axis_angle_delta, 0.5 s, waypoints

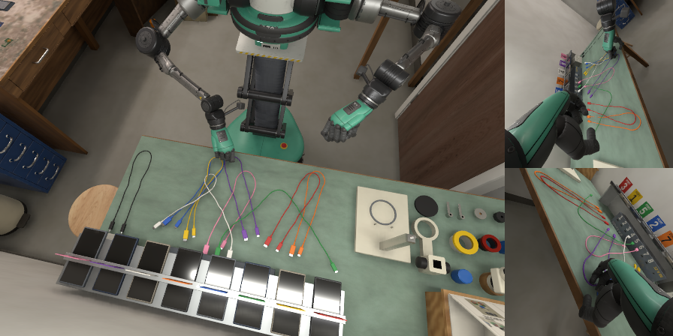R 481 -86 -4, 8 -5 -100, 83 56 4, 12, tips 17 29 106, 17 68 108, 7 44 74, -10 40 65, -22 39 59. L 479 286 232, 34 16 -93, -42 91 0, 14, tips 17 -26 106, 17 -67 108, 7 -44 74, -10 -40 66, -22 -39 60. Base. Camera 927 113 909, -41 -9 -91, -20 98 0

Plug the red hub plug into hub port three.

right position: -2.6 0.1 -0.6; rotation: 0.50 -0.81 -0.30 9.0; gripper: 0.2; thumb: 0.0 0.2 0.1; index: 0.1 -0.3 0.1; ring: 0.0 0.1 0.0; little: 0.0 0.0 -0.1
left position: 0.0 0.0 0.0; thumb: 0.0 0.1 0.0; index: 0.0 0.0 0.0; middle: -0.1 0.1 -0.1; ring: 0.0 0.0 0.0; little: 0.0 0.0 -0.1
base: 0.0 0.0 0.0
